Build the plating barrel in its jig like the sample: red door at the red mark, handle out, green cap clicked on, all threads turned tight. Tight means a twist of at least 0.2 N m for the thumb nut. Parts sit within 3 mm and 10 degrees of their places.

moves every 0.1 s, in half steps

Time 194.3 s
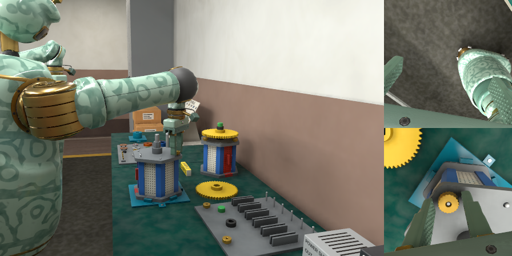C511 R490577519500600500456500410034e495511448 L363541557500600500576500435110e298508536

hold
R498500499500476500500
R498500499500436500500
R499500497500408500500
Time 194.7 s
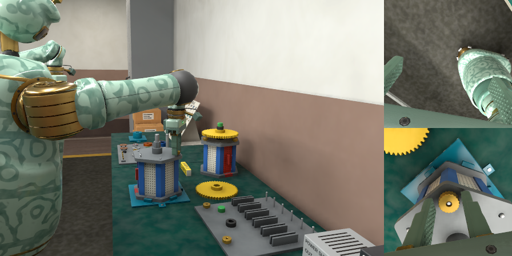C511 R490577519500600500487500401034e496512448 L363542557500600500576500435110e298508536

R501500498500398500500
R501500498500398500500
R500500500500398500500
R498500499498398499500
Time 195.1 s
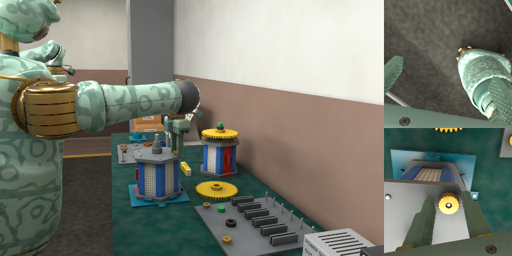C511 R491577519500600501553501415034e497518448 L363542557500600500576500435110e298508536

R498500499498400499500
R498500499500400500500
R500500500500398500500
R500498500500398500500
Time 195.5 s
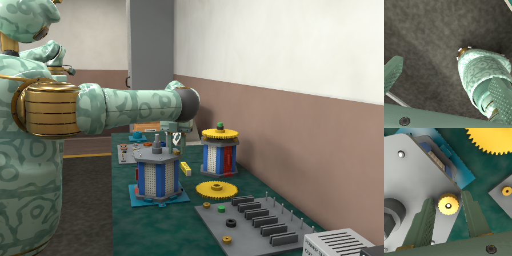C511 R491578519500600500599500486034e497523448 L363541557500600500576500435110e298508536

R498498499500400500500
R498500499500410500500
R501500498498428499500
R501500498498452499466
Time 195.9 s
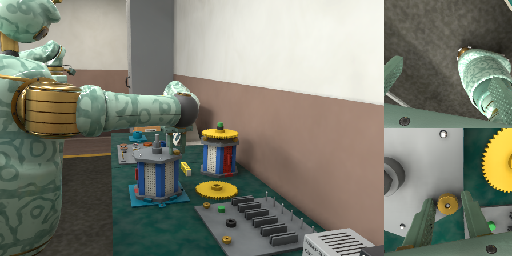C511 R491578519500600500589500546034e496527448 L363542557500600500576500435110e298508536

R498498499500480500500
hold
hold
R498498499501520498500
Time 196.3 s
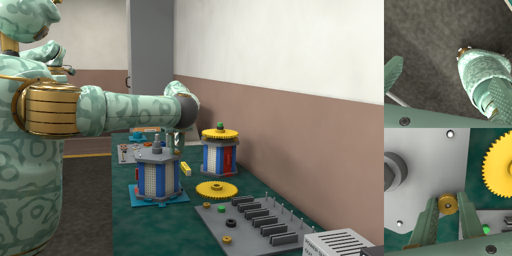C511 R491578519500600500587500548025e496527448 L363542557500600500576500435110e298508536

R498498499501558498500
R498498499502584501500
R500498500502592501500
R498498499500588500500
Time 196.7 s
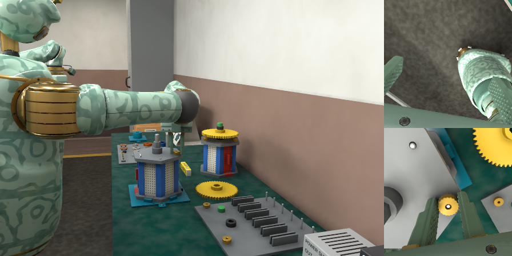C511 R491578519500600500599500490026e497524448 L363541557500600500576500435110e298508536

R498498499500578500500
R498498499500570500500
R498498499502570501500
R498498499502570501500
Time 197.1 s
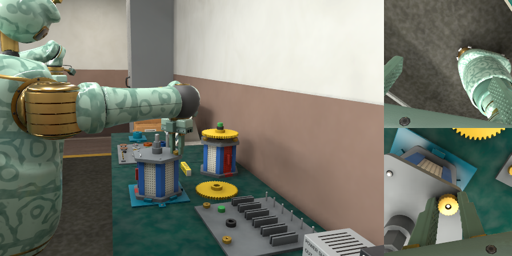C511 R491578519500600500579500439025e497521448 L363541557500600500576500435110e298508536

R498498499500568500500
R497498501500568500500
R497498501500570500500
R497498501502570501500
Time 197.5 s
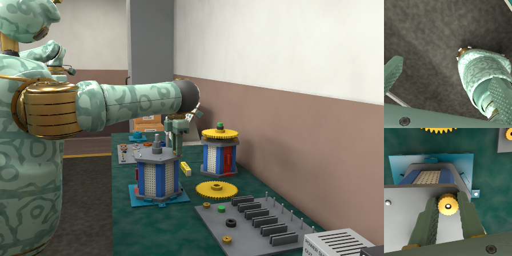C511 R491578519500600500539500408025e497518448 L363541557500600500576500435110e298508536

R497498501502568501500
R497498501500568500500e496478502
R499498502500570500500
R499498502501554498500
